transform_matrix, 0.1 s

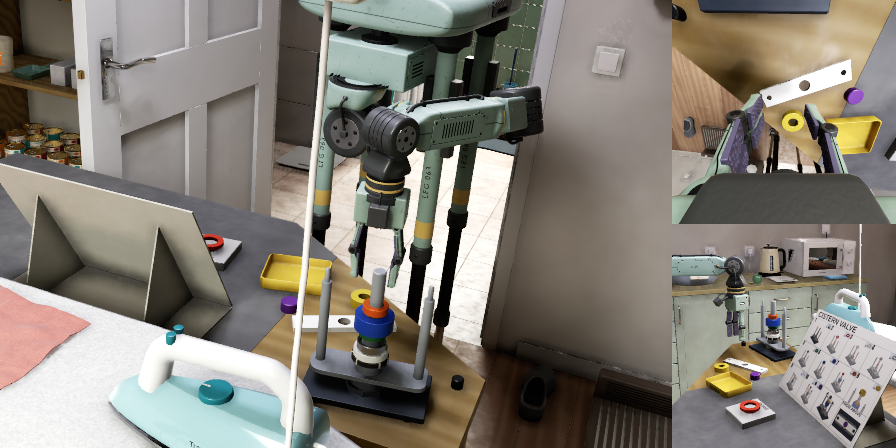R 591 246 119, 0 0 -100, 30 -95 0, 53. Camera 1670 732 760, -80 -42 -43, -50 86 8
matrix: 0.953 0.303 0.000 0.591 0.303 -0.953 -0.004 0.246 -0.001 0.003 -1.000 0.119; gripper: 0.053

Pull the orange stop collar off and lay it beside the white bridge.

matrix: 0.953 0.304 0.002 0.629 0.304 -0.953 0.003 0.271 0.003 -0.002 -1.000 0.144; gripper: 0.051
